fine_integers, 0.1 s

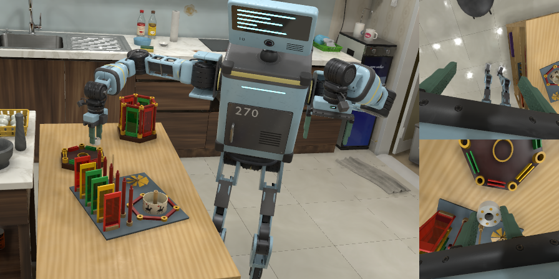R 213 -647 159, 0 1 -100, -98 20 0, 39. L 549 212 460, 0 0 -100, 0 -100 0, 110. Base. Camera 1977 6 1025, -91 -9 -41, -15 98 11
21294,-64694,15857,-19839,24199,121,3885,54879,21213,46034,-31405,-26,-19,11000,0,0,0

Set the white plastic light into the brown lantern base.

18907,-67576,14257,-17903,25714,-9,3047,54871,21215,46017,-31399,-27,-8,11000,-29,9,-3
